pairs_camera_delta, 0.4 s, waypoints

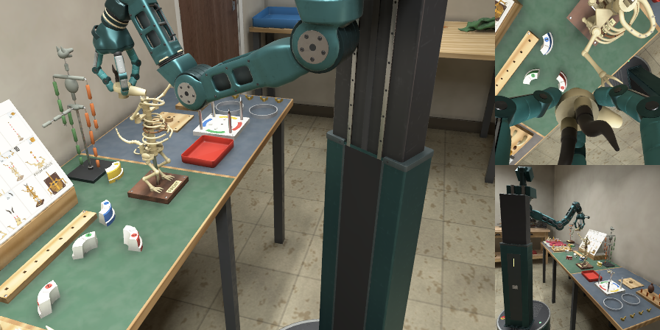R -317 -201 1212, 6 86 50, 99 1 -14, 40, tips 0 -28 152, 24 14 152, -25 15 152. Base. Camera 1592, -4 -87 -50

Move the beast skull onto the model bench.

position x=+26 y=+163 z=-26 rotation rx=-0.7 ry=-19.0 rz=-12.0 grip=-15 thumb thumb_x=+0 thumb_y=+14 thumb_z=-5 index index_x=-16 index_y=-9 index_z=-7 middle middle_x=+17 middle_y=-10 middle_z=-8 | base forward=+0 left=+0 turn_left=+0.0
